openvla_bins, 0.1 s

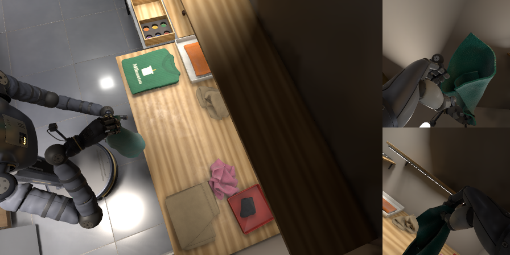R -303 -15 884, 51 -17 84, 62 -61 -50, 0, tips 18 46 121, 23 57 126, 5 56 126, -13 50 122, -27 52 109. L -387 29 1154, 52 7 -85, 12 -99 -1, 44, tips 15 -17 125, 21 -77 125, 4 -77 125, -13 -77 122, -28 -80 110. Base. Camera 2136, 7 -31 -95

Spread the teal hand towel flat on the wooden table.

128 128 128 128 128 128 0 128 128 128 128 128 128 128 128 128 128 128 128 128 128 128 130 128 126 128 128 128 117 128 128 128 128 128 128 128 126 128 128 129 128 128 129 128 128 128 128
